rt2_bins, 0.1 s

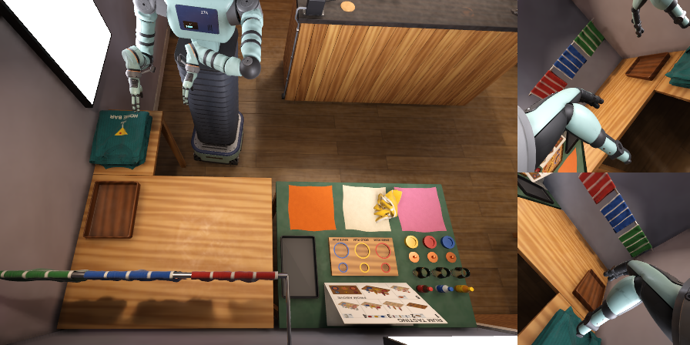R 429 -217 368, 26 -8 -96, 96 13 24, 81, tips 13 -11 103, 18 89 104, 3 90 105. L 353 1 362, 21 -3 -98, -97 10 -21, 81, tips 13 10 103, 18 -90 104, 4 -90 105. Base. Camera 1162 372 1495, -37 0 -93, -10 99 4

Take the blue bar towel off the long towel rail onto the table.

0 127 123 127 129 128 128 0 128 128 128 128 128 128 128 128 128 127 123 128 129 128 128 0 128 128 128 128 128 128 128 128 128 133 127 128
